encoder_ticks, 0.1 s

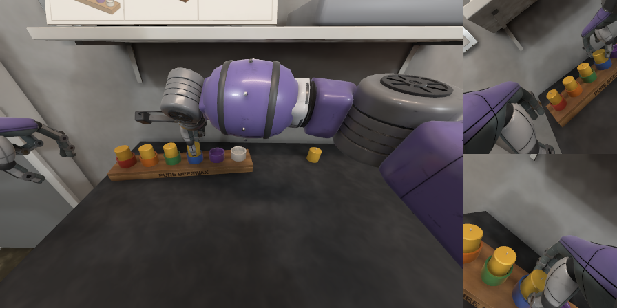R joints 138 6 -92 84 -123 76 -103, 623 115 82, 13 3 -99, 98 13 14, 31, tips 14 23 124, 24 70 125, 6 69 125, -10 43 56. L joints 145 98 -85 125 82 -64 24, 476 374 132, 20 -2 -98, -97 9 -20, 52, tips 15 -13 124, 24 -80 125, 6 -80 126, -10 -40 66. Torso joints 235. Base. Head 0 35. Camera 224 0 333, 82 0 -57, 0 -100 0
3614,2117,1002,3009,646,2911,871,31,14,23,124,24,70,125,6,69,125,-10,43,56,3703,3165,1078,3468,2981,1315,2321,52,15,-13,124,24,-80,125,6,-80,126,-10,-40,66,235,0,0,2048,2049,2447

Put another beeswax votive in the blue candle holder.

3611,2117,1000,3011,642,2909,874,17,15,37,121,23,63,124,6,63,124,-10,43,56,3703,3165,1078,3468,2981,1315,2321,52,15,-13,124,24,-79,125,6,-80,125,-10,-40,65,235,0,0,2048,2049,2447
